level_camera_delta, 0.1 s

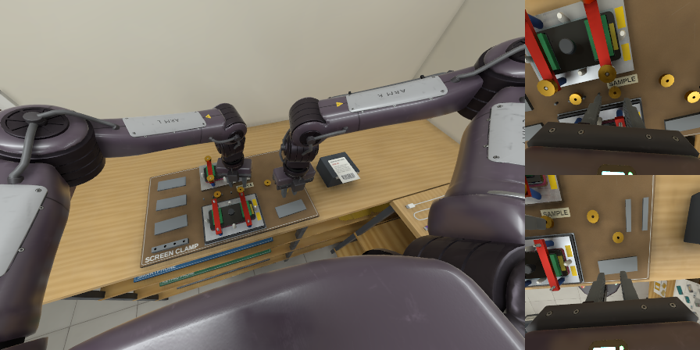R 87 503 295, -1 100 0, 96 1 28, 27. L -94 550 360, -1 100 0, 100 1 -4, 39. Base. Camera 622, 0 81 59, 100 0 0

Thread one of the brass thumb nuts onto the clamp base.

R501500500500500499500 L507520503501494499500 B500500500
